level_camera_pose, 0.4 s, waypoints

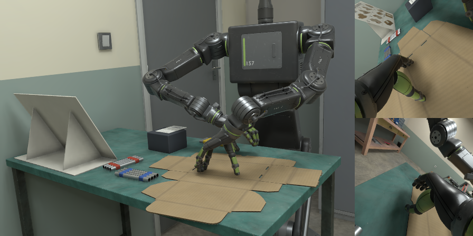R 229 361 1256, 34 93 -16, 82 -37 -44, 60, tips 15 9 124, 21 84 125, 4 84 125, -12 85 122, -28 87 109. L 109 382 1069, 1 100 -2, 82 -2 -58, 96, tips 15 12 123, 21 -106 124, 4 -105 125, -13 -107 121, -28 -104 102. Base. Camera 399, -1 19 98, 100 6 0
R557590564534593484582463456060t500500500i500500500m500500500r500500500l500500500 L527595517501600498582498442096t500500500i500500500m500500500r500500500l500500500 B500500500

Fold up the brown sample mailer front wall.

R557590564534593484582462456060 L528600518502600497582497442096i500501500m500499501l501500500
